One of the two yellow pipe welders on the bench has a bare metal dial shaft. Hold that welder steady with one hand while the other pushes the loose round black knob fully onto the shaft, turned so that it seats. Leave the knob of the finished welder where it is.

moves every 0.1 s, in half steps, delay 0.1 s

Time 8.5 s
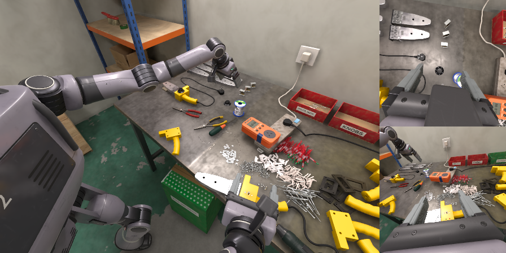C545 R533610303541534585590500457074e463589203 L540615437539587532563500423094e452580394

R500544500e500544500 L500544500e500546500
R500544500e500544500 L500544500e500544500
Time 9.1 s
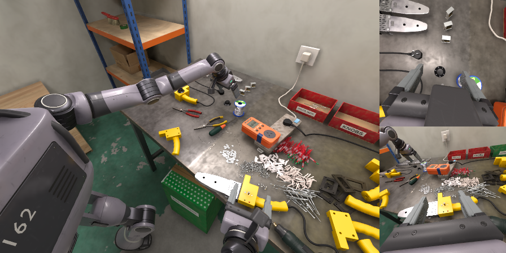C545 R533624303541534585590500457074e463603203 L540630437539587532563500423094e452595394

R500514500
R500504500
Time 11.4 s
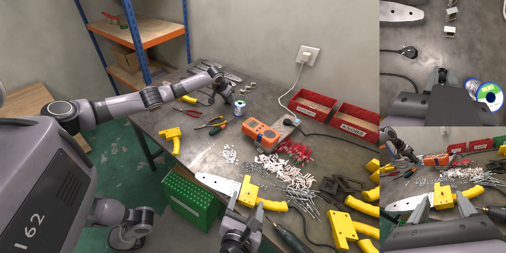C545 R533638305541534584590500456055e461614206 L540643439539587532563500422021e453601393

R500502500500500500490
R500502500500500500490
R500502500500500500490
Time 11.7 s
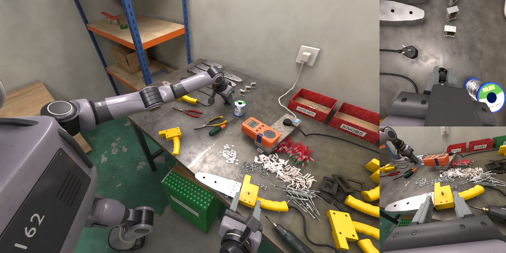C545 R533638305542534584590500456049e461614206 L540643439539587531563500422021e453601393

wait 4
L500482500
L500460500
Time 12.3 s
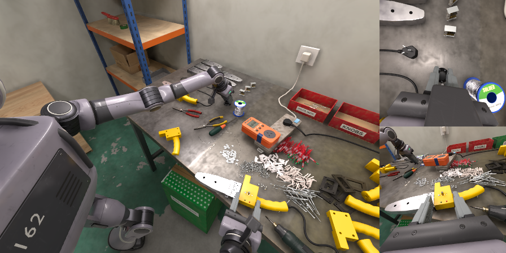C545 R533638305542534585590500456049e461614206 L540643439539587531563500422021e453601393

L500444500
L500448500
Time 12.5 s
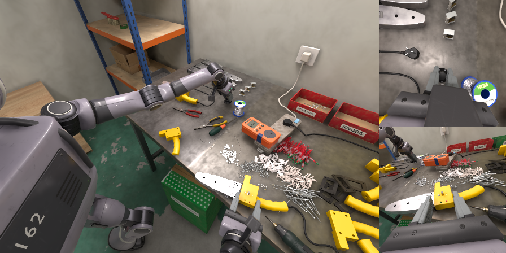C545 R533638305542534585590500456049e461614206 L540638438539587531563500422021e453600393

L500468500
L500488500
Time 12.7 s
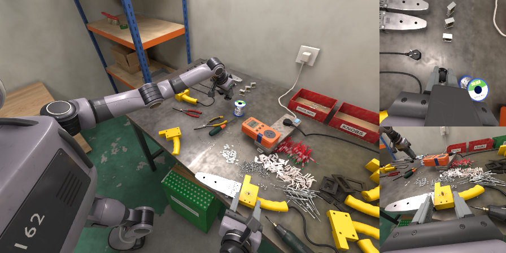C545 R533638305542534585590500456049e461614206 L540633438539587531563500422021e453598393

hold
hold
L500488487502510501500
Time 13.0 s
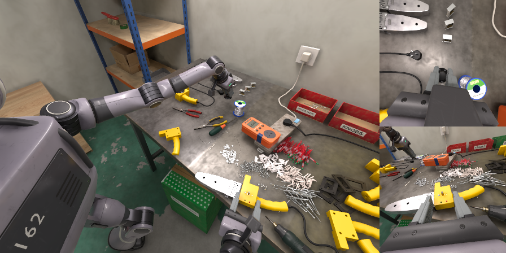C545 R533638305542534585590501456049e461614206 L540632438539587531563500422021e453597394

L502474471500520500500
L503462452500528500500
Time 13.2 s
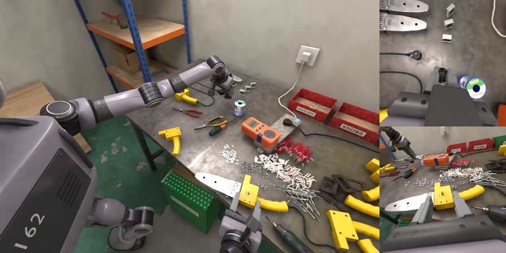C545 R533638305541534585590501456049e461614206 L540631438539587531561500421021e453598394

L504458437500534500500
L503460427500540500500
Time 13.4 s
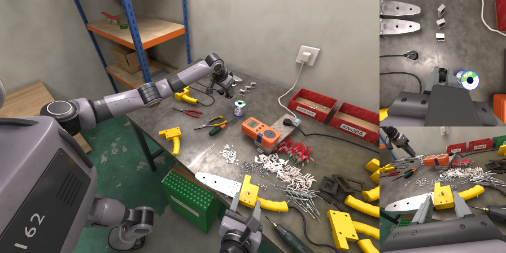C545 R533638305542534585590500456049e461614206 L540627433542587527553500415021e451599395

L503464422497540501500
L502470420497540501500
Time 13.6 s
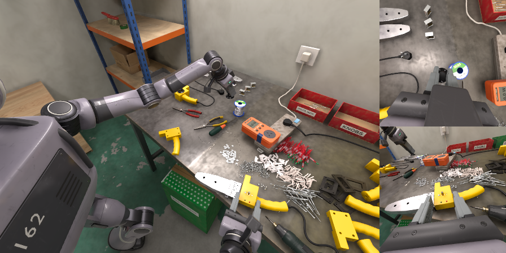C545 R533638305542534585590500456049e461614206 L541623425546586521541501409021e450601396

L502474418500540500500
L500478417500540500500
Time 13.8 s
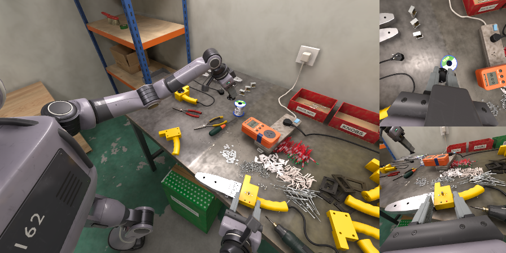C545 R533638305542534585590501456049e461614206 L541619417548587514527500404021e450601396

L501480415497540501500
L501484415497540501500
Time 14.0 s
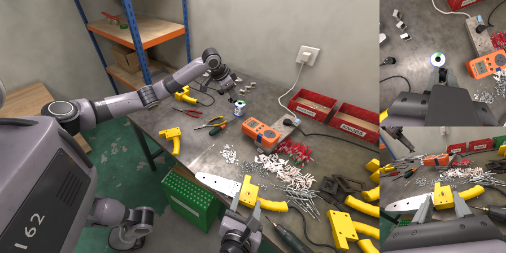C545 R533638305542534585590500456049e461614206 L541617408550586507513501401021e449602396

L501486415500540500500e507502492
L499490415500540500500e507502492
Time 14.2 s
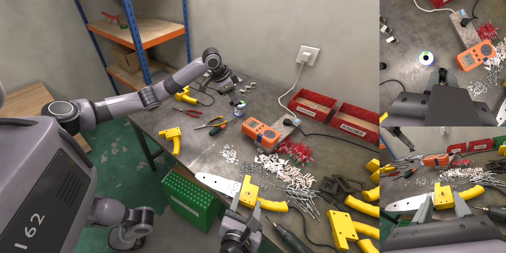C545 R533638305542534585590501456049e461614206 L541615399550587499499500400020e450603395

L499492415500540500500
L499494415498538499500
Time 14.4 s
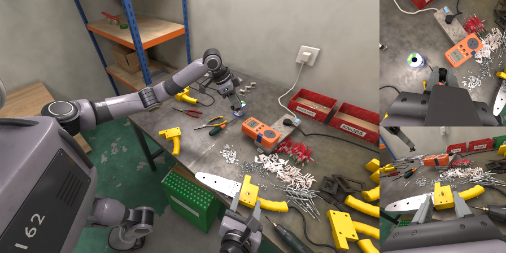C545 R533638305542534585590501456049e461614206 L540614390549587493484501401021e451603394

L499496415499538502500
L497498414499540502500
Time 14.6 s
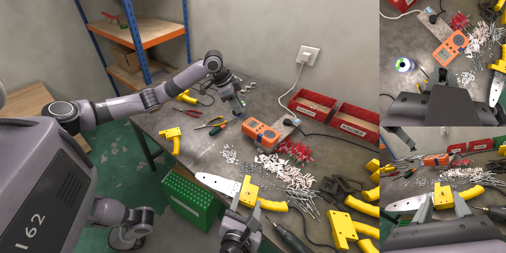C545 R533638305542534585590501456049e461614206 L540613381548586486470501404021e452604392

L497498414500540500500
L497502416498538499500
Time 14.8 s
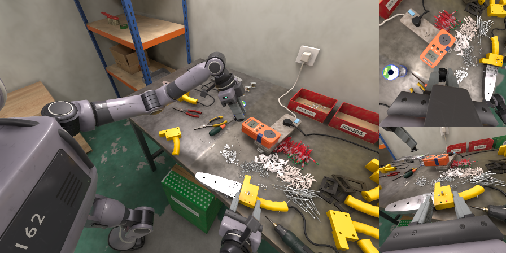C545 R533638305542534585590500456049e461614206 L540613372545587479457500410021e455604390

L497504416498538499500
L497506416500540500500
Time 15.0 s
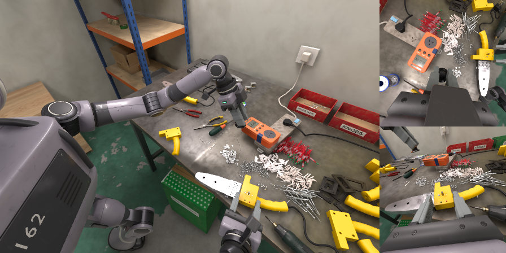C545 R533638305542534585590500456049e461614206 L540613363542587473444501417021e456604387

L497506416500540500500
L497508416499538502500
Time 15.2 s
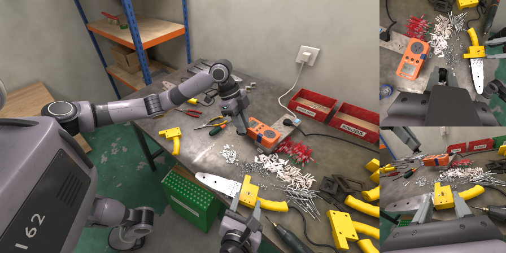C545 R533638305542534585590500456049e461614206 L539613354537587467433501426021e458604383

L496510418499538502500
L496512418500540500500
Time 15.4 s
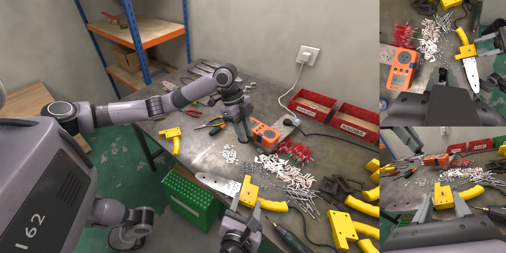C545 R533638305542534585590500456049e461614206 L539614345532587462423500436021e461604379

L496514418498540499500
L495516420498538499500
